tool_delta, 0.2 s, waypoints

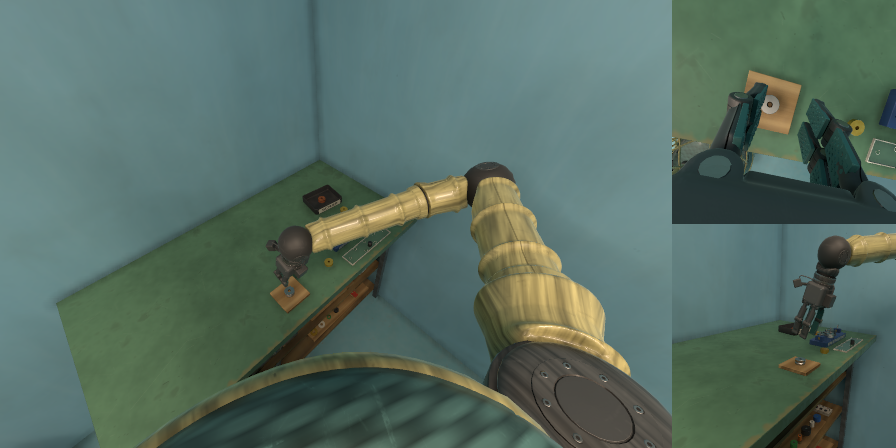R -146 719 461, -21 95 25, 72 -2 70, 48. Base. Camera 844, 0 73 68, 100 0 0

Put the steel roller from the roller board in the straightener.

R485482507502499500500 B500500500
